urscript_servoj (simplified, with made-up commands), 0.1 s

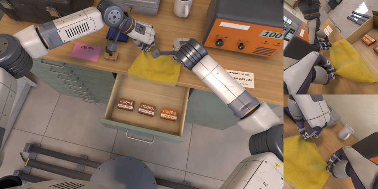R joints 71 39 -76 95 50 -67 47, 636 -144 220, -1 -1 -100, 98 19 -1, 0, tips 17 43 124, 21 58 124, 3 49 126, -13 48 122, -28 50 109. L joints 85 18 -92 65 108 -52 -49, 651 -11 231, 15 1 -99, -9 100 -1, 0, tips 15 -37 125, 22 -50 125, 4 -49 126, -13 -47 122, -28 -49 109. Torso joints 663. Base. Camera 225 -125 890, 32 11 -94, 23 -97 -4
right: servoj([1.2423, 0.6810, -1.3198, 1.6587, 0.8645, -1.1725, 0.8230])
right: rq_move(255)
right: set_thumb([0.017, 0.043, 0.124])
right: set_index([0.021, 0.058, 0.124])
right: set_middle([0.003, 0.049, 0.126])
right: set_ring([-0.013, 0.048, 0.122])
right: set_little([-0.028, 0.050, 0.109])
left: servoj([1.4782, 0.3224, -1.6009, 1.1414, 1.8816, -0.9014, -0.8547])
left: rq_move(255)
left: set_thumb([0.015, -0.037, 0.125])
left: set_index([0.022, -0.050, 0.125])
left: set_middle([0.004, -0.049, 0.126])
left: set_ring([-0.013, -0.047, 0.122])
left: set_little([-0.028, -0.049, 0.109])
set_torso([0.663])
set_base([0.000, 0.000, 0.0000])

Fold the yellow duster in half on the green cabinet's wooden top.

right: servoj([1.2368, 0.6067, -1.3174, 1.4859, 0.8722, -1.1022, 0.7406])
right: rq_move(253)
right: set_thumb([0.016, 0.050, 0.122])
right: set_index([0.021, 0.057, 0.124])
right: set_middle([0.004, 0.045, 0.124])
right: set_ring([-0.013, 0.049, 0.122])
left: servoj([1.4264, 0.2454, -1.5626, 0.9607, 1.8678, -0.8776, -1.0022])
left: set_thumb([0.016, -0.049, 0.122])
left: set_index([0.021, -0.042, 0.122])
left: set_middle([0.005, -0.046, 0.124])
left: set_little([-0.028, -0.050, 0.109])
